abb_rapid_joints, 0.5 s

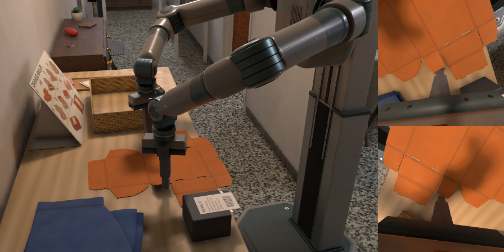R joints 72 27 -98 89 73 -74 -43, 613 -131 47, 0 -1 -100, 95 31 0, 0. L joints 87 32 -122 89 87 -57 -53, 624 221 47, 0 1 -100, -93 38 0, 0. Torso joints 801. Base. Camera 846 1262 788, -24 -86 -45, -96 27 0
T_ROB_R: MoveAbsJ [72.0,27.3,-98.0,89.0,73.1,-74.2,-42.6], vmax, fine, tool0;
T_ROB_R: g_MoveTo 0.0;
T_ROB_L: MoveAbsJ [86.5,31.7,-121.7,88.9,86.6,-56.8,-52.9], vmax, fine, tool0;
T_ROB_L: g_MoveTo 0.0;
Set_torso [801.3];
Set_base [0.0,0.0,0.0];

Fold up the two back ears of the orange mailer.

T_ROB_R: MoveAbsJ [72.9,24.9,-95.0,89.6,76.7,-71.9,-41.5], vmax, fine, tool0;
T_ROB_R: g_MoveTo 0.1;
T_ROB_L: MoveAbsJ [87.3,30.6,-118.1,90.8,90.7,-54.9,-52.4], vmax, fine, tool0;
Set_base [-0.3,-0.1,0.0];
